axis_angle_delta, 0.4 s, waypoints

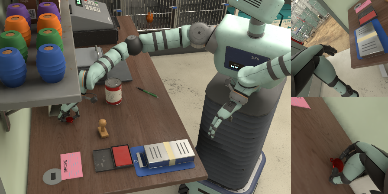R 648 -573 13, 0 0 -100, 87 -50 0, 17, tips 14 18 91, 14 59 92, 5 37 57. L 497 36 165, 0 0 -100, -97 25 0, 81, tips 13 20 98, 17 -99 98, 4 -100 99. Camera 1409 243 961, -69 -40 -60, -52 85 4

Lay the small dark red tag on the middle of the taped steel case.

right position: 0.0 0.0 1.3; rotation: 0.46 0.74 0.48 0.1; gripper: 0.2; thumb: 0.0 1.0 -0.3; index: 0.2 -1.1 -0.4; middle: 0.0 0.0 -0.2
left position: 0.0 0.0 0.0; thumb: 0.0 0.1 0.0; index: 0.0 0.0 0.0; middle: 0.0 0.0 0.1
